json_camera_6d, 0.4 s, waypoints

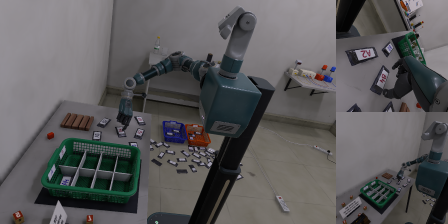R -252 68 1267, -46 82 35, 37 53 -76, 45, tips 15 5 124, 15 88 125, 6 44 74, -10 41 66, -22 39 60. Base. Camera 784, 21 -85 -49
{"arm": {"position": [-0.252, 0.068, 1.267], "rotation": [0.807, 0.224, 0.547, 0.369, 0.531, -0.763], "gripper": 0.045, "thumb": [0.015, 0.005, 0.124], "index": [0.015, 0.088, 0.125], "middle": [0.006, 0.044, 0.074], "ring": [-0.010, 0.041, 0.066], "little": [-0.022, 0.039, 0.060]}, "base": [0.000, 0.000, 0.000]}

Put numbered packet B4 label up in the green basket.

{"arm": {"position": [-0.256, 0.081, 1.272], "rotation": [0.807, 0.224, 0.547, 0.369, 0.531, -0.763], "gripper": 0.065, "thumb": [0.015, -0.009, 0.124], "index": [0.015, 0.103, 0.125], "middle": [0.006, 0.044, 0.074], "ring": [-0.010, 0.041, 0.065], "little": [-0.022, 0.039, 0.060]}, "base": [0.000, 0.000, 0.000]}
